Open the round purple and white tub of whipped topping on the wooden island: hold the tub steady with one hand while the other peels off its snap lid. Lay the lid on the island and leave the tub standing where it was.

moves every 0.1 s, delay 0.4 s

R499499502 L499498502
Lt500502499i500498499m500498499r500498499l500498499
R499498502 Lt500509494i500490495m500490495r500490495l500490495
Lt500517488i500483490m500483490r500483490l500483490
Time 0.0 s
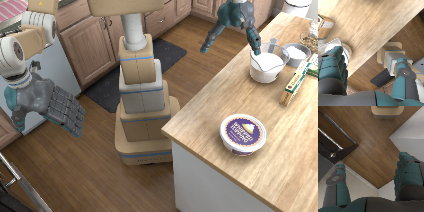C549 R402649371500600500600500506156t500404681i543593684m514593684r486593684l457593684e386610448 L556645452500600499400500493156t500597680i543407683m514407683r486407683l457407683e590611522

Lt500518488i500476485m500476485r500476485l500476485
Lt500521484i500480486m500480486r500480486l500480486
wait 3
R500500502500500499500 L499498500t500500499i500502501m500502501r500502501l500502501
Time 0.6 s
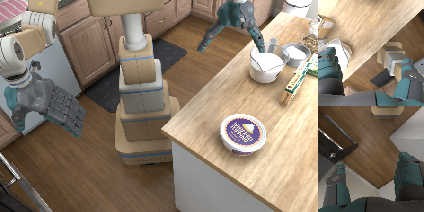C549 R402649371500600500600500506156t500404681i543593684m514593684r486593684l457593684e386610448 L556645452500600499400500493156t500613669i543384670m514384670r486384670l457384670e590611522

R509504505502503495500 L500499493498502500500t500499501
R519511509504506491500 L501501485496505500500
R530517513506508487500 L502503477494506500500
R537520517508510484500 L502504471492507500500
R541519519511512482500 L503504466491509500500
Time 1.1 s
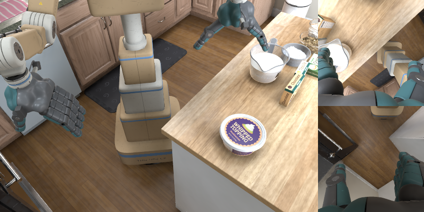C549 R403650371503600501600497505156t500404681i543593684m514593684r486593684l457593684e386611448 L557645451500600498400499494156t500622662i543381667m514381667r486381667l457381667e590612521

R542517521513513482500 L503504464490510500500
R543515523515515482500 L503504463490510500500
R543514524517516481500 L503505463490509500500
R544511524519516481500 L503505463490509500500
R544508525521517481500 L503504463489509500500
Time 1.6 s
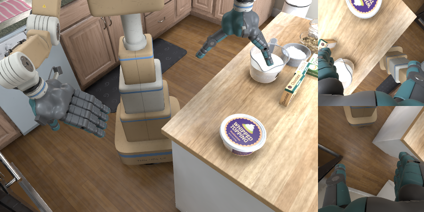C549 R422659378529595512595473485156t500404681i543593684m514593684r486593684l457593684e388614450 L558648435497599487400498508156t500621663i543381667m514381667r486381667l457381667e585617516

R545504525524518481500 L504504462489509500500
R545503525527519482500 L504505462489509499500
R543500522530519482500 L504505462490509499500
R540498521532518482500 L503505463490509500500
R536495518533517483500 L503504463490509500500
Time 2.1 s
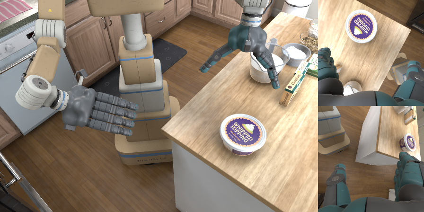C549 R451666390569568526567455441156t500404681i543593684m514593684r486593684l457593684e392623455 L559652412490595470404499529156t500621663i543381667m514381667r486381667l457381667e577624507

R532494516533516485500 L504504465490509500500
R527494513531514486500 L503503469491508500500
R522495511528512487500 L502502475492506500500
R516495508522509490500 L502500481493504499500
R510495506515506493500 L501500488495502499500
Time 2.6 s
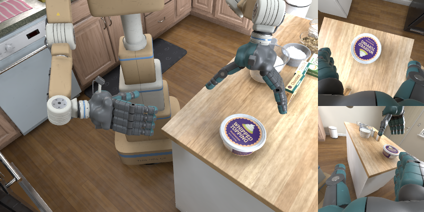C549 R474665398594524526530485406156t500404681i543593684m514593684r486593684l457593684e397630461 L560656391482589458411504546156t500621663i543381667m514381667r486381667l457381667e571625498

R503496504507503497500 L499499494
R500497504502501499500 L499498499499500500500
hold
hold
hold
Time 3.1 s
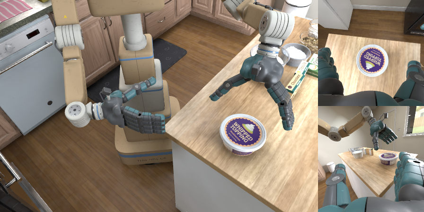C549 R482663400599500515515516402156t500404681i543593684m514593684r486593684l457593684e400635467 L561658381478585452415508553156t500621663i543381667m514381667r486381667l457381667e568625493

hold
hold
L498496502
L498496503
hold
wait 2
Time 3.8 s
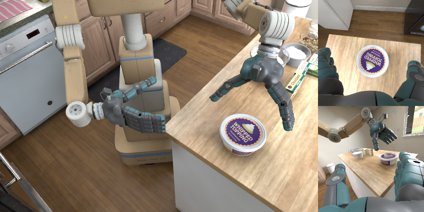C549 R483663400599500515515516402156t500404681i543593684m514593684r486593684l457593684e401636467 L561657381478585452415508553156t500621663i543381667m514381667r486381667l457381667e569625494

R498497502 L498513501497500501500t500492507i500506504m500506504r500506504l500506504
L498529501495500502500t500486511i500512508m500512508r500512508l500512508
L498540502493500503500t500485511i500512508m500512508r500512508l500512508
R499497503 L498540501492499503500t500485510i500509506m500509506r500509506l500509506
L499534502494499502500t500487509i500510507m500510507r500510507l500510507
L499522502496499502500t500489507i500513508m500513508r500513508l500513508
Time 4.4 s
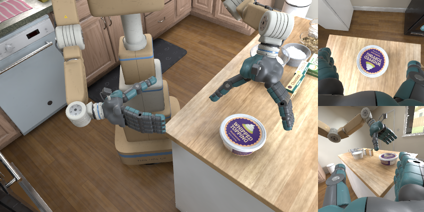C549 R482663400599500515515516402156t500404681i543593684m514593684r486593684l457593684e400635467 L560662381477583450415508553156t500619665i543384669m514384669r486384669l457384669e568628497

L498510501t500489506i500513507m500513507r500513507l500513507
L499503502499500500500t500486503i500513504m500513504r500513504l500513504
Lt500486502i500512502m500512502r500512502l500512502
Lt500489500i500511500m500511500r500511500l500511500
Lt500501500i500508500m500508500r500499500l500508500
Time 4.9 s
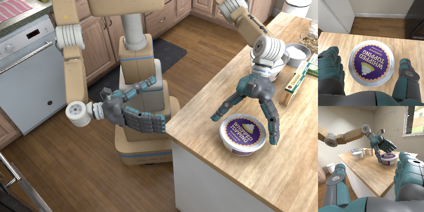C549 R482663400599500515515516402156t500404681i543593684m514593684r486593684l457593684e400635467 L560679381473577442415509551156t500601678i543402681m514402681r486402681l457402681e564634503

Lt500488505i500503502m500503502r500503502l500503502
Lt500472508i500508504m500508504r500507504l500508504
Lt500458508i500513504m500513504r500512504l500513504
Lt500462507i500514504m500514504r500514504l500514504
Lt500464506i500516504m500516504r500517504l500516504
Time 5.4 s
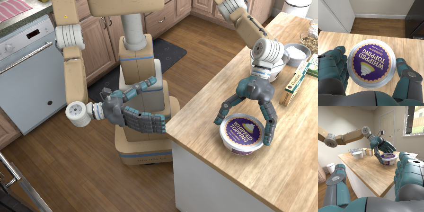C549 R482663400599500515515516402156t500404681i543593684m514593684r486593684l457593684e400635467 L560680381473576442415509552152t500593679i543415683m514415683r486415683l457415683e565635503

Lt500465505
Lr500518504
L498496501
L495485502r500516504
L491473503
L485463506
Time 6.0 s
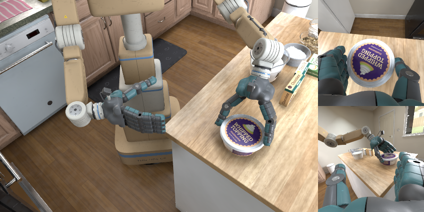C549 R482663400599500515515516402156t500404681i543593684m514593684r486593684l457593684e400635467 L560680381473577442415509552146t500585682i543413684m514413684r486413684l457413684e565635503

L476461510r500518504
L465466513
L457475516
L452481517
L451483518
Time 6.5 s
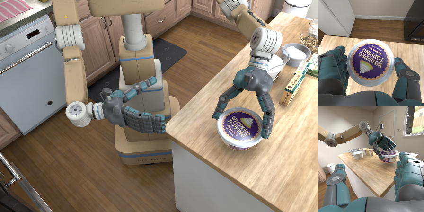C549 R482663400599500515515516402156t500404681i543593684m514593684r486593684l457593684e400635467 L554667383473576441415510551144t500584682i543414684m514414684r486414684l457414684e567633505

L450484518
L450483518
L450484518
L451484517
L454485516
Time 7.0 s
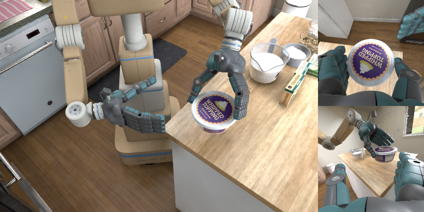C549 R482663400599500515515516402156t500404681i543593684m514593684r486593684l457593684e400635467 L531656393474576441414510551144t500584682i543414684m514414684r486414684l457414684e558642508

L459487514
L468490511
L478492508
L488495505
hold
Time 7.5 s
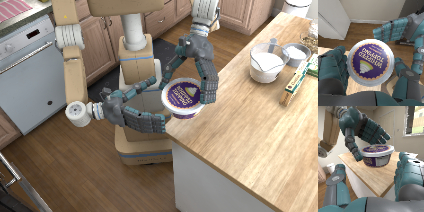C549 R482663400599500515515516402156t500404681i543593684m514593684r486593684l457593684e401635467 L507649403474576441414510551144t500584682i543414684m514414684r486414684l457414684e534652506

hold
hold
hold
hold
L498498501
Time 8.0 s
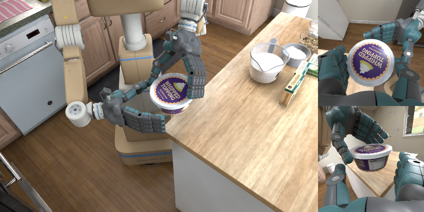C549 R482663400599500515515516402156t500404681i543593684m514593684r486593684l457593684e401635467 L501648405473577442415509551144t500584682i543414684m514414684r486414684l457414684e527653505

hold
L498498501
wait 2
R509499504t500502500i500497500m500497500r500497500l500497500
R520502505t500508500i500492500m500492500r500492500l500492500
R527503506t500511500i500488500m500488500r500488500l500488500
R526503505t500511500i500489500m500489500r500489500l500489500
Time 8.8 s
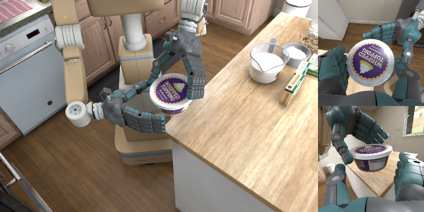C549 R482663400599500515515516402156t500404681i543593684m514593684r486593684l457593684e401635467 L501648405473577442415509551144t500584682i543414684m514414684r486414684l457414684e526653505

R520502504t500510499i500489500m500489500r500489500l500489500
R512500504t500509499i500489500m500489500r500489500l500489500
R505497505t500510499i500490499m500490499r500490499l500490499
R499496505t500510499i500490499m500490499r500490499l500490499
Rt500498500i500489500m500489500r500489500l500489500
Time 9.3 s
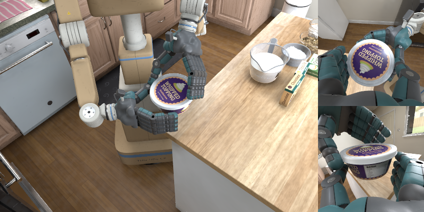C549 R495666400599499515515516402136t500416681i543579684m514579684r486579684l457579684e410627461 L501648405473577442415509551144t500584682i543414684m514414684r486414684l457414684e526653505

Ri500488500m500488500r500488500l500488500
Rt500498500i500499500m500497500r500497500l500497500
Rt500518501i500499500m500497500r500497500l500497500e505485489
Rt500534501i500495501m500492501r500492501l500492501
Rt500544499i500488501m500486501r500486501l500486501 Lt500468505r500519504
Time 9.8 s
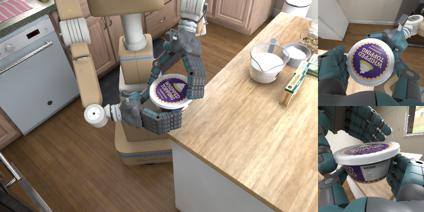C549 R497667400599500515515516402116t500423680i543564683m514564683r486564683l457564683e411625460 L501648405473576441415509552144t500584682i543414684m514414684r486414684l457414684e526653505

R497495505t500539499i500487500r500486500l500486500
Rt500538499i500484500m500483500r500484500l500484500
Rt500537498
hold
L498497503
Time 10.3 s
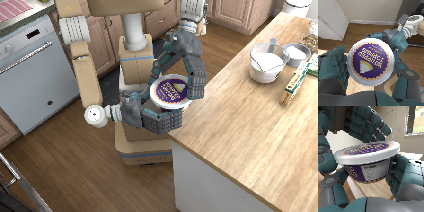C549 R497667400599500515515515402107t500429681i543562684m514562684r486562684l457562684e412622458 L501648405473576441415510551144t500584682i543414684m514414684r486414684l457414684e526653505

L498493503
L498489503
L498486503
L499487502
R498494506500499500500 L498487501
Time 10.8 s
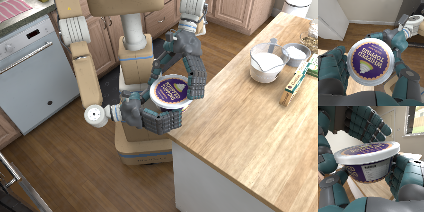C549 R497667400599499515515515402106t500430680i543562684m514561684r486561684l457561684e412623458 L501648405474576441414510551144t500584682i543414684m514414684r486414684l457414684e526653505

Re502492494 L498486501
L499483501
R497495505 L499483501
L498488502
hold
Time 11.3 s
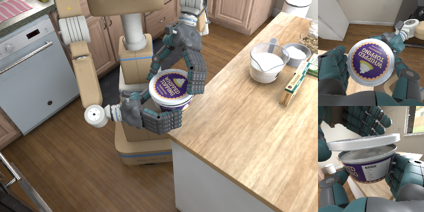C549 R497667400599500516516515402105t500431680i543562684m514562684r486562684l457562684e412621457 L501641405473576441415509551144t500584682i543414684m514414684r486414684l457414684e529651500

hold
hold
L510498507501498500500
L522497514502496500500
L533497520503494499500
L540497524504492499500
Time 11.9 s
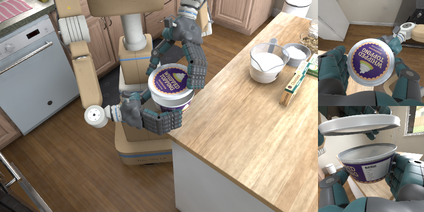C549 R497667400599500516516516402105t500431680i543562684m514562684r486562684l457562684e412621457 L501637405473576441415509551144t500584682i543414684m514414684r486414684l457414684e531649497

Re499501501 L543498526505491499500
L543501526505491499500
L541509525505490500500
L538519523505489500500
L533530520505489499500
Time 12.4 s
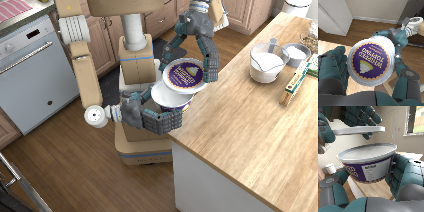C549 R497667400599500516516515402105t500431680i543562684m514562684r486562684l457562684e412621457 L518636413481580443410508542144t500584682i543414684m514414684r486414684l457414684e559641506

L528537517505490498500
L525541515505490498500
L523542514505490499500
L522542514504490499500
L521542513504491499500
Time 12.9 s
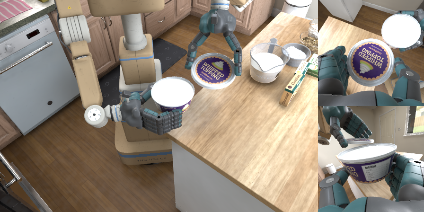C549 R497667400599500516516516402105t500431680i543562684m514562684r486562684l457562684e412621457 L540647424492585448403506524144t500584682i543414684m514414684r486414684l457414684e576632525

L515541510503493499500
L510539507502495499500
L504533505501497499500
L500525502t500469505r500520504
L499517501
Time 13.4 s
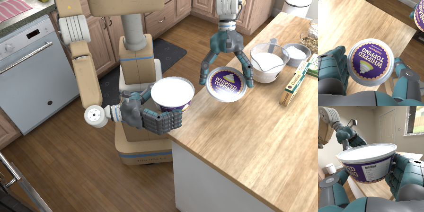C549 R497667400599500516516516402105t500431680i543562684m514562684r486562684l457562684e412621456 L553672430502589455400506507144t500584682i543414684m514414684r486414684l457414684e569640538

L499512501
L498505501
hold
L499498501
hold
